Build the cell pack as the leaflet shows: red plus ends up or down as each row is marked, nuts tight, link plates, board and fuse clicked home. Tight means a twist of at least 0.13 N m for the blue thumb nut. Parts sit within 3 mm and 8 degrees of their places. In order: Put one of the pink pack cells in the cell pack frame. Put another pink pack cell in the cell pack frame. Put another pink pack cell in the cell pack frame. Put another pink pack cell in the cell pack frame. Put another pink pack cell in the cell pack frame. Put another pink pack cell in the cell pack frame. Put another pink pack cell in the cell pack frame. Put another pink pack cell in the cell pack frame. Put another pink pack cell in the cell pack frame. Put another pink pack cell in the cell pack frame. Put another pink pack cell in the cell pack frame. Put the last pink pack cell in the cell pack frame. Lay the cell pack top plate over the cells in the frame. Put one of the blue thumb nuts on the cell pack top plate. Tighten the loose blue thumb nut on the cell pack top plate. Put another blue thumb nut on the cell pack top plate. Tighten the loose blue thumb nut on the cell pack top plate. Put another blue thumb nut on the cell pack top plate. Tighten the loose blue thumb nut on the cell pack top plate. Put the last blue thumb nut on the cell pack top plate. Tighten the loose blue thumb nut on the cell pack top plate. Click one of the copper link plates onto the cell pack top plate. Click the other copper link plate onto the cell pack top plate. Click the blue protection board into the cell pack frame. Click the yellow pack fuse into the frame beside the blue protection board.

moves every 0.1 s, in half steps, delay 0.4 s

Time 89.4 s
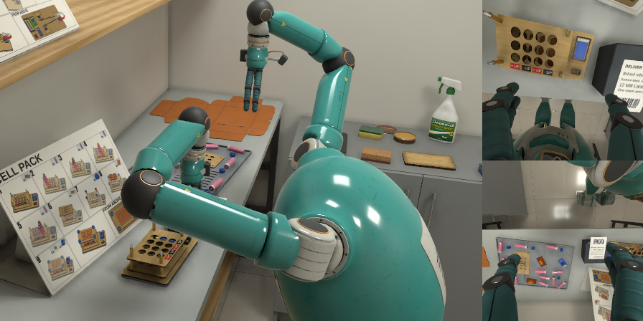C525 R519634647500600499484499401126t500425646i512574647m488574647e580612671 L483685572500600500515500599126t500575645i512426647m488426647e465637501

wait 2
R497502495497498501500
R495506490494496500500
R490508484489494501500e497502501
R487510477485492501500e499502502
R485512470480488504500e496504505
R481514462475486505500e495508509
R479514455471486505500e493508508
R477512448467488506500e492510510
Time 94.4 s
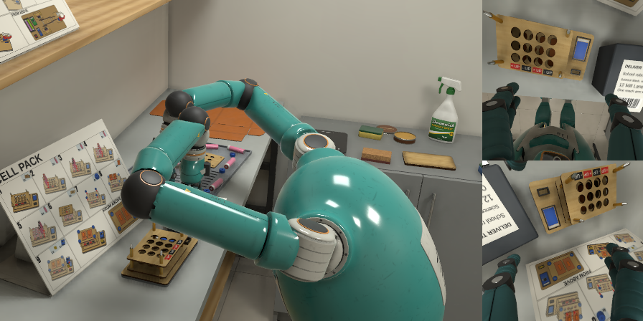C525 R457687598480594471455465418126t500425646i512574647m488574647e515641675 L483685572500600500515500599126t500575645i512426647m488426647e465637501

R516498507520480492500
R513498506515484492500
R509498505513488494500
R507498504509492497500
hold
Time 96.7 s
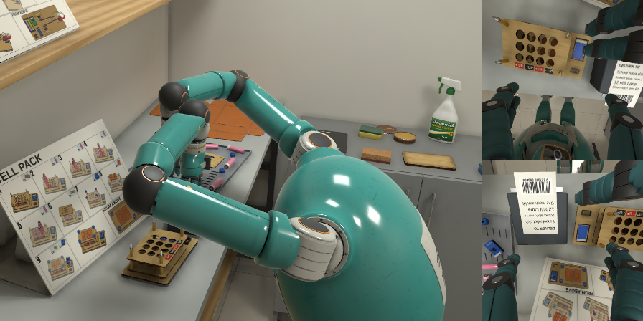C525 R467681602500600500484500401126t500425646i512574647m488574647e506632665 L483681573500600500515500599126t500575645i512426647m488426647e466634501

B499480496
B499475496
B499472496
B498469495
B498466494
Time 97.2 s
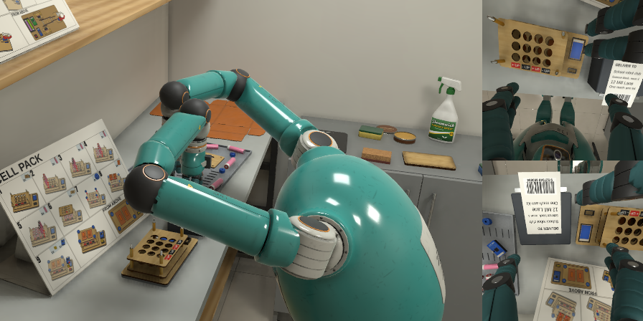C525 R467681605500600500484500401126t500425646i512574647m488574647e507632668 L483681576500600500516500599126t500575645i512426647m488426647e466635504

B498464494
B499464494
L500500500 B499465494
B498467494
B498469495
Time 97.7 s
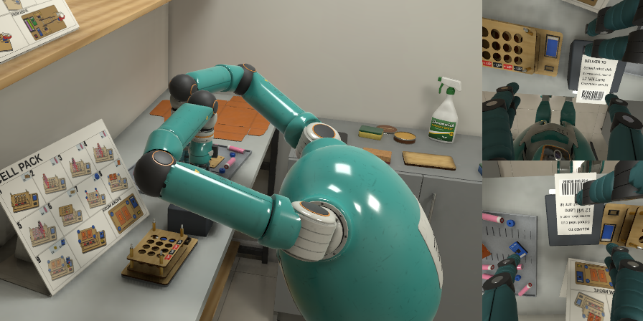C525 R472681623500600500482500402126t500425646i512574647m488574647e513632685 L487681593500600500517500598126t500575645i512426647m488426647e469635522

B499472495
B499476496
B499481497
B499486498
B500492498
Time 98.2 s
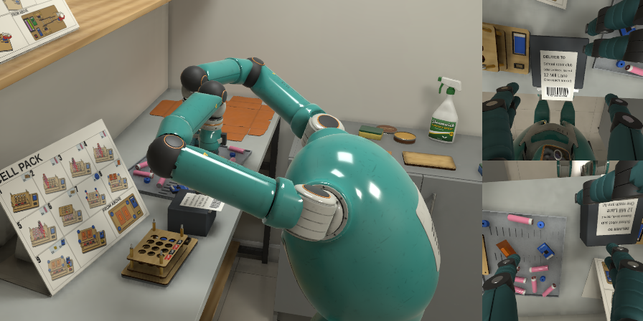C525 R477681644500600500480500402126t500425646i512574647m488574647e520632704 L492681613500600500520500598126t500575645i512426647m488426647e472635542

hold
hold
hold
hold
hold
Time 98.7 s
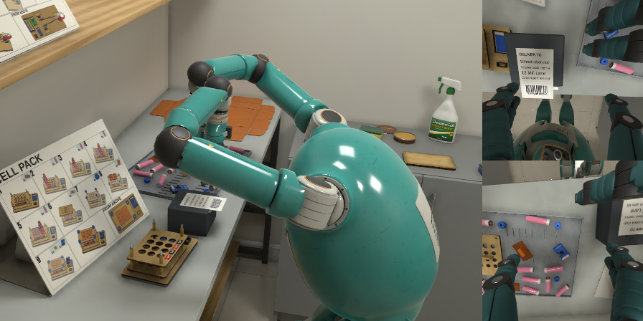C525 R480681654500600500479500402126t500425646i512574647m488574647e523632714 L495681624500600500521500598126t500575645i512426647m488426647e474634553

hold
hold
R495500503t500502500i500499500m500499500 L498498493t500498500i500502500m500502500
R489500507t500510500i500490500m500490500 L496496486500502500500t500490500i500510500m500510500
R482500511t500512500i500488500m500488500 L491494476500504500500t500488500i500512500m500512500
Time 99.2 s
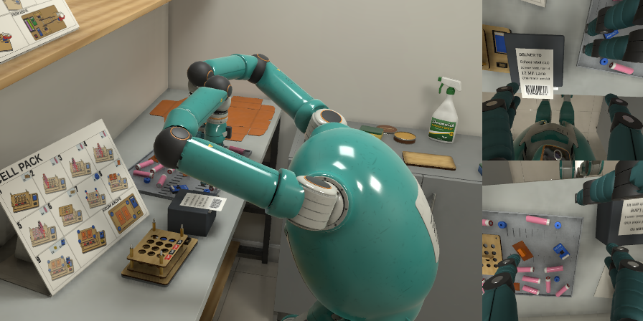C525 R480681654500600500479500402126t500425646i512574647m488574647e523632714 L495681623500600500521500598126t500575645i512426647m488426647e474635553

R474498515500502500500t500511500i500489500m500489500 L486492466497506501500t500489500i500511500m500511500
R464498520t500508499i500490499m500490499 L479488453497506501500t500492500i500511500m500511500
R456498526500502500500t500506500i500489500m500489500 L478484445497508501500t500494500i500511500m500511500
R448496529500504500500t500505500i500489500m500489500 L475482435497510501500t500495500i500511500m500511500e506488435
R444496530t500506500i500488500m500488500 L473482428497512501500t500494500i500511500m500511500e514478425
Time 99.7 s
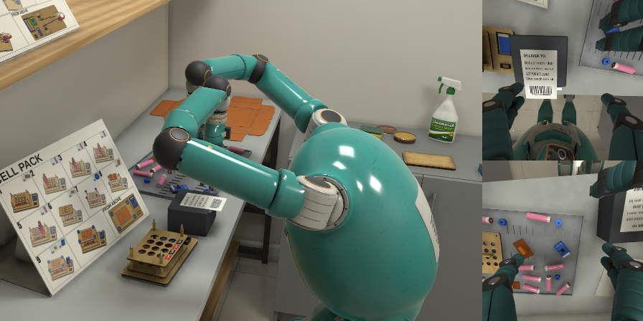C525 R478681655500600500479500402115t500433646i512565647m488565647e523633714 L494680621500600500522500598115t500567646i512435647m488435647e473635550

R443496532502502501500t500507500i500489500m500489500 L472480426497512501500t500493500i500511500m500511500e517482421
R443496534502504501500t500508500i500489500m500489500 L470480425498512499500t500492500i500511500m500511500e517494428
R443496532t500508500i500488500m500488500 L469480427496510501500t500492500i500511500m500511500e520494433
R443496532499502502500t500509500i500488500m500488500 L471480427496510501500t500491500i500512500m500512500e529482430
R443496532499502502500t500509500i500488500m500488500 L471480427497512501500t500491500i500512500m500512500e530488434
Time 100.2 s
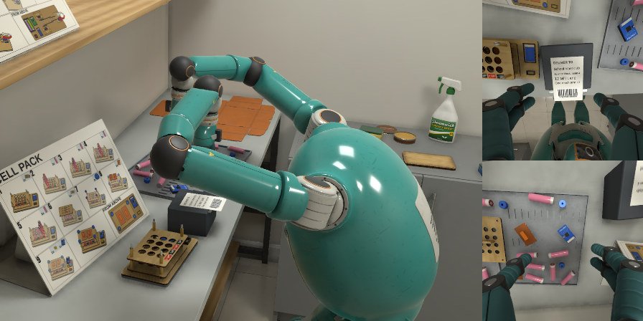C525 R466680663500600499476499403089t500444646i512549647m488549647e520634712 L487676605498600498530502595089t500556646i512451647m488451647e474632534

R443498532502504501500t500509500i500488500m500488500 L472480426497512501500t500491500i500512500m500512500e526502439
R446500531t500511500i500488500m500488500 L472480426497510501500t500490500i500513500m500513500e527504442
R453500527t500512500i500494500m500494500 L471482427496510501500t500489500i500506500m500506500e533496443
R463504522499502502500t500512500i500494500m500494500 L474484433496510501500t500488500i500506500m500506500e538488447
R471508518t500513500i500496500m500496500 L476486438497510501500t500487500i500504500m500504500
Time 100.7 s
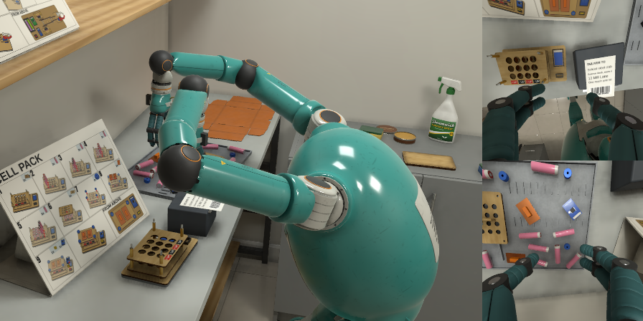C525 R450679672500600499474499403059t500456646i512532647m488532647e515635707 L479670585497600496540505591060t500544646i512467647m488467647e481629514

R479510512t500503499i500496499m500496499 L479492447497508501500t500497499i500504499m500504499
R485514506t500511496i500490497m500490497 L482500458498506499500t500489496i500510497m500510497
R492516504t500503500i500499500m500499500 L486506470498504499500t500497499i500501499m500501499
R497518501t500510498i500494499m500494499 L492512480t500489497i500506498m500506498
R500520500t500499501i500504501m500504501 L497518491499502502500t500501501i500496501m500496501
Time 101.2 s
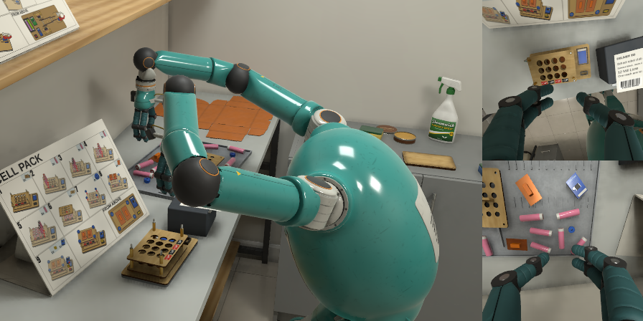C525 R439680679500600499472500404031t500473646i512521647m488521647e509637700 L472666566496600494549507587032t500528646i512479647m488479647e490629499

R500520500t500500501 L499520497t500499500i500501500m500501500
R500518500i500504501m500504501 L500522500t500494499i500505499m500505499
R500518500 L500524500t500501501i500499501m500499501
R500518500 L500522500i500496501m500496501
R500516500 L500518500t500504502
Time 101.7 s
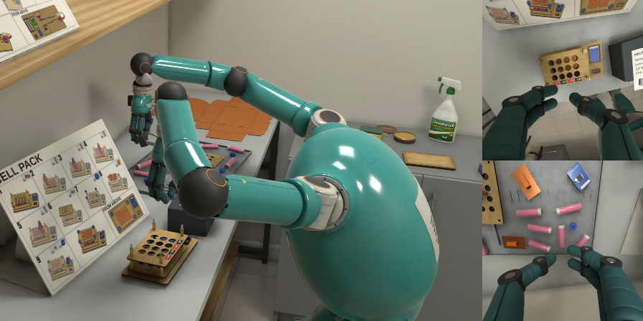C525 R437685680500600500472500404016t500482644i512515646m488515646e508639699 L469668558496600493552508585016t500518643i512485645m488485645e493631494

R500512500 L499516502
R500510500 L500512500
R500506500 L500508500
R500504500 L500506500
hold
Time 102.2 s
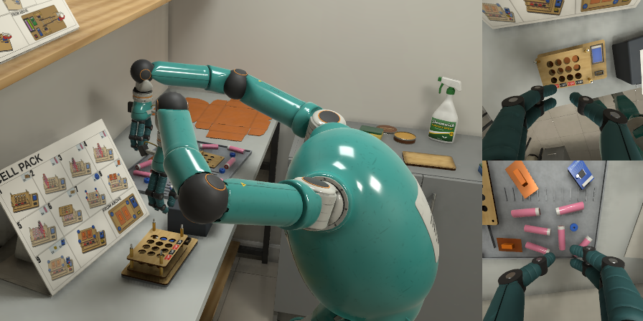C525 R437689680500600500472500404022t500480645i512519647m488519647e508642700 L469674558495600493552508585020t500520645i512482646m488482646e493633493

hold
hold
hold
hold
R499508502
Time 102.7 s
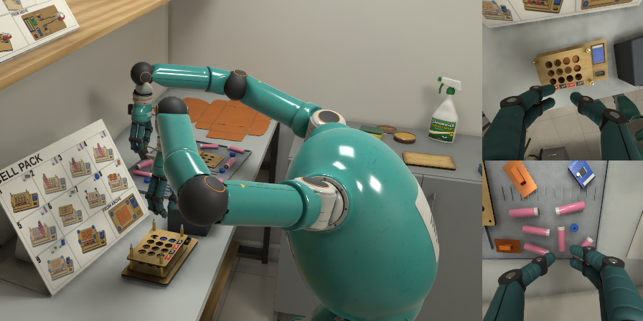C525 R437691680500600500472500404022t500480645i512519647m488519647e508642701 L469676558495600493552508585022t500520645i512481646m488481646e493634492

R497518501
R497530503500502500500e497504501
R495538503e499508502
R495542503
R495546503
R497542503
R497536501
R500532500
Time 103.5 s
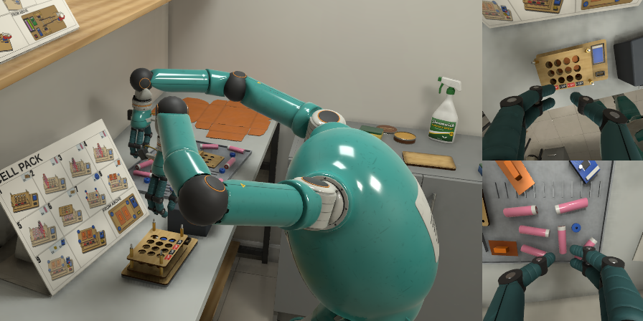C525 R436697680500600500471500404022t500480645i512519647m488519647e508644701 L468676558495600493552508585022t500520645i512481646m488481646e493634492

R500526500
R500520500
R500512500
R498506499
hold
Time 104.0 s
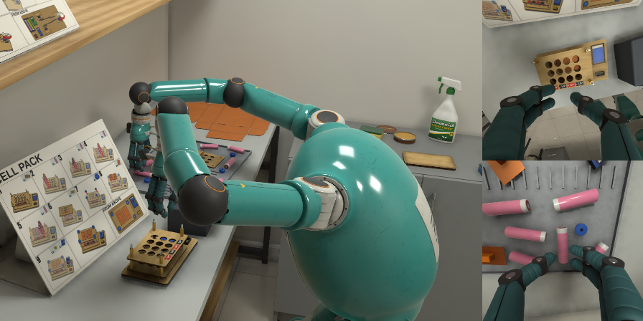C525 R436708681500600500471500404022t500480645i512519647m488519647e507650702 L469676558495600493552508585022t500520645i512481646m488481646e493634492

R500500500
hold
hold
R500502500
R500506500
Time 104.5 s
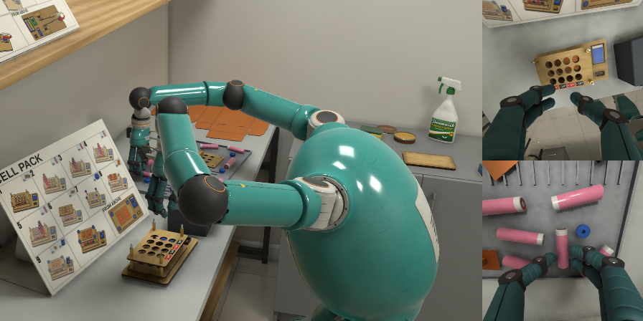C525 R435711681500600500471500404022t500480645i512519647m488519647e507651702 L468676558495600493552508585022t500520645i512481646m488481646e493634492

R500506500
R500506500
R500506500
R500508500
R500508500
R500506500
R500506500
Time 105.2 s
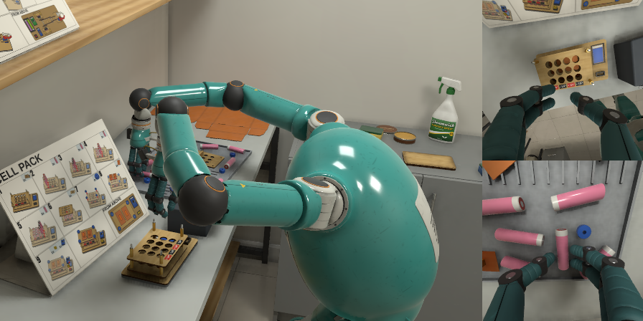C525 R435712681500600500471500404022t500480645i512519647m488519647e507652703 L469676558495600493552508585022t500520645i512481646m488481646e493634492

R500500500
hold
hold
hold
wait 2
Rt500505500i500495500m500495500
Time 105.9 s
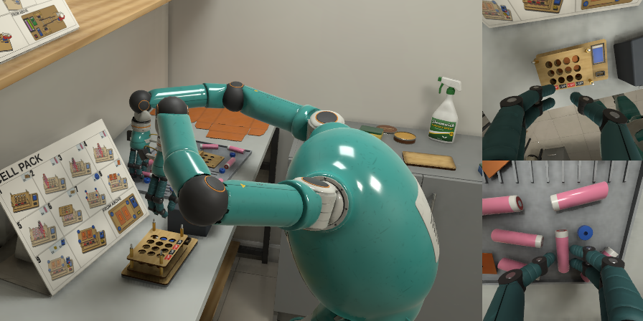C525 R435713681500600500471500404022t500480645i512519647m488519647e507652703 L468676558495600493552508585022t500520645i512481646m488481646e493634492

hold
Rt500505500i500495500m500495500
Rt500501500i500499500m500498500
Rt500504498i500497499m500497499
Rt500509496i500494497m500494497
Rt500508497i500494498m500494498
Rt500502500i500498500m500498500
Rt500498501i500502501m500501501
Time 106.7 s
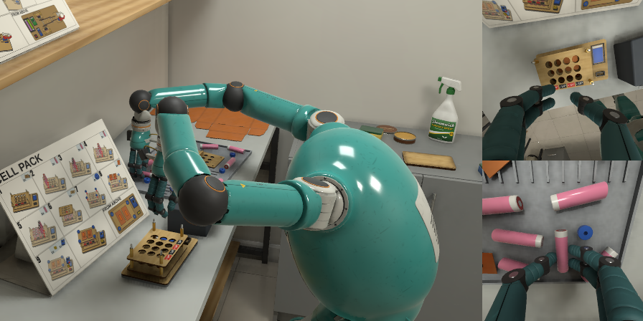C525 R435713681500600500471500404016t500483646i512516647m488515647e507652703 L469676558495600493552508585022t500520645i512481646m488481646e493634492

Rt500496500i500503500m500503500
Rt500496500i500504500m500504500
hold
hold
Ri500502500
hold
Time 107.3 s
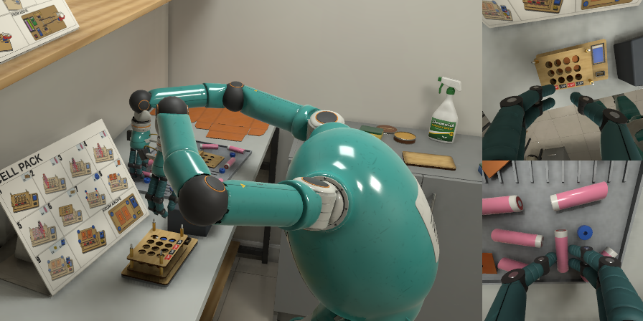C525 R435713681500600500471500404017t500482646i512516647m488516647e507652703 L469676558495600493552508585022t500520645i512481646m488481646e493634492

hold
R499502497
hold
R498502493
R497502491501502498500
R497502491
R498502493
